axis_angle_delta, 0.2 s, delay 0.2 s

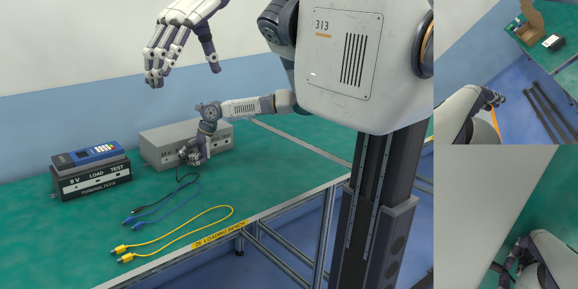R 161 -605 35, 83 -20 -52, -53 0 -85, 0, tips 18 36 106, 19 56 107, 7 44 67, -10 40 60, -22 41 53. L 449 -46 526, 0 0 -100, -100 0 0, 96, tips 15 12 123, 21 -106 124, 4 -106 125, -13 -107 122, -28 -104 102. Base. Camera 742 471 677, -51 -75 -43, -82 57 -1

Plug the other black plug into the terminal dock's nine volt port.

right position: 0.0 0.2 0.0; rotation: 0.43 0.05 -0.90 0.1; gripper: 1.0; thumb: 0.0 -0.7 0.1; index: -0.1 0.9 0.1; middle: -0.1 0.0 0.6; ring: 0.0 0.0 0.6; little: 0.1 -0.1 0.4
left position: 0.0 0.1 0.0
base: 0.0 0.0 0.0
